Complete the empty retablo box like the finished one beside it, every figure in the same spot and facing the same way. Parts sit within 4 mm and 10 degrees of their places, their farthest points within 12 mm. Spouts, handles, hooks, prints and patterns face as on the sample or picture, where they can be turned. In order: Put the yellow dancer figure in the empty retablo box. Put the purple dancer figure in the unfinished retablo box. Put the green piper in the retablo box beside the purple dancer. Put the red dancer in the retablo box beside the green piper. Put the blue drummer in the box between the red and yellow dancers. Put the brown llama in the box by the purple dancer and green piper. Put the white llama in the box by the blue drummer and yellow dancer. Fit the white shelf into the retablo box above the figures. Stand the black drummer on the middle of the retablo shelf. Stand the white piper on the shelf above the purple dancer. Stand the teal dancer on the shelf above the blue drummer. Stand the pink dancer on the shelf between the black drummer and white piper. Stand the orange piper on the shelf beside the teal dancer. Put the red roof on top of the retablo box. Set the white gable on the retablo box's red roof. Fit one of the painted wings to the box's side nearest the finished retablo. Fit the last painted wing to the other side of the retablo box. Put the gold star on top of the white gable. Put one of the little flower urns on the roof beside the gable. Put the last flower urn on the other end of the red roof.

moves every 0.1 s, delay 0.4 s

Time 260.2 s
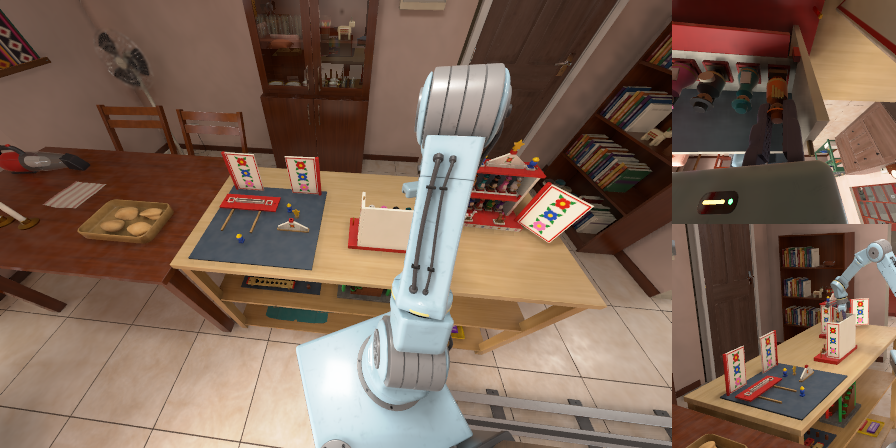C549 R571631380503599484598500522013e542531329 E481549

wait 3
R500500500499501500500
R500501500499502500500
R500503501
R500505500500501500500
R500505500
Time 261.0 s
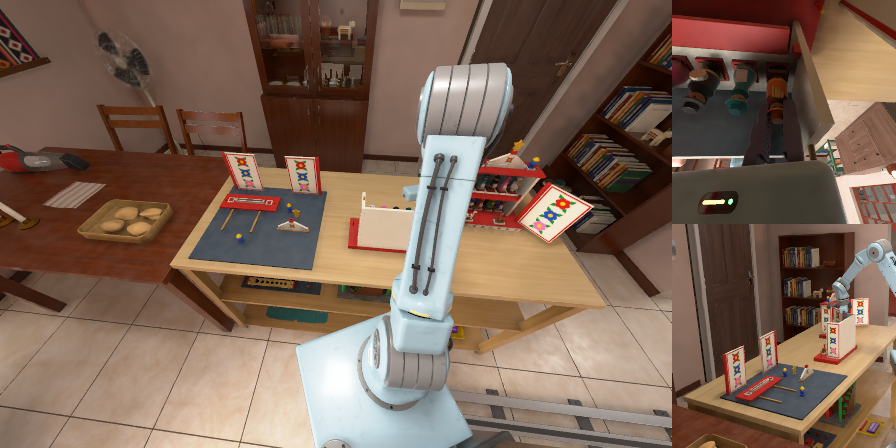C549 R571632378503599484598500522013e543531328 E481549

R500505500
hold
hold
R500501500500500500510
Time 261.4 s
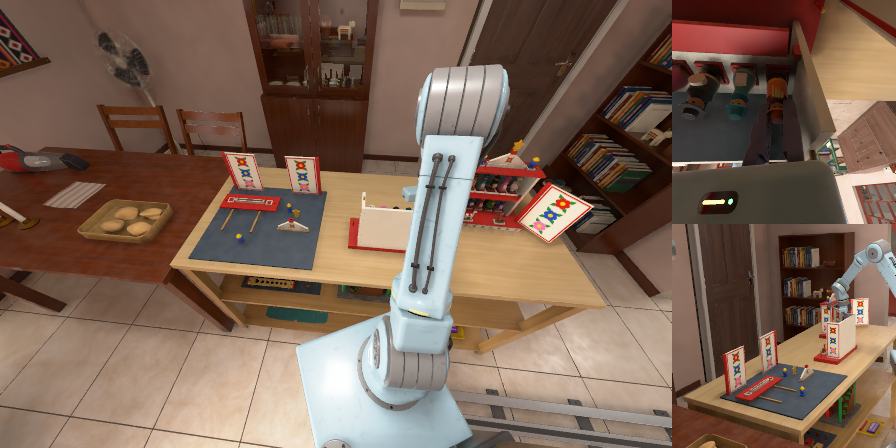C549 R571634378503599483598501520013e543532329 E481549

R500501500500500500507
hold
hold
R500500500
R501497500
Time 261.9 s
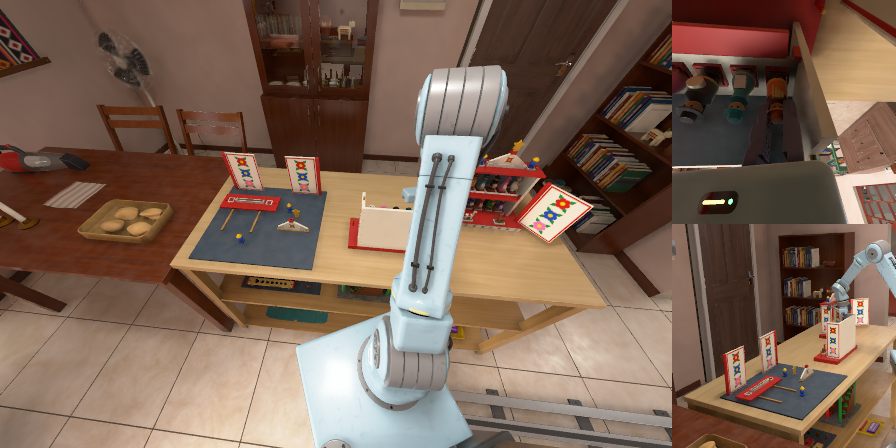C549 R572634378503599483598501519014e543532330 E481549

R501492501e504497495
R501486501
R501483501
R500486501
R500490501
